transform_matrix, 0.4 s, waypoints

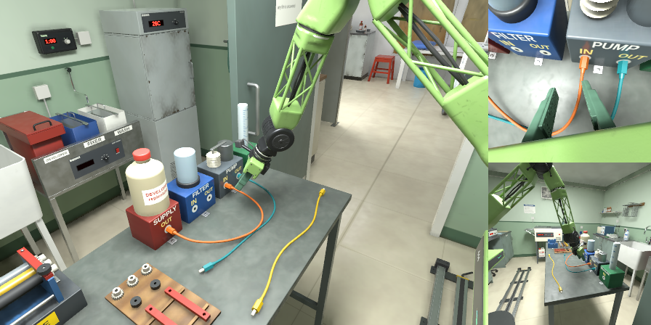R 864 -9 86, 49 17 -85, 38 -93 3, 42. Base. Camera 343 695 662, 50 -71 -49, -82 -57 -2
matrix: 0.786 0.376 0.490 0.864 0.335 -0.926 0.173 -0.009 0.519 0.028 -0.854 0.086; gripper: 0.042
base: 0.000 0.000 0.000

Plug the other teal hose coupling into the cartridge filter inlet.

matrix: 0.571 0.738 0.360 0.809 0.634 -0.675 0.378 0.117 0.522 0.012 -0.853 0.079
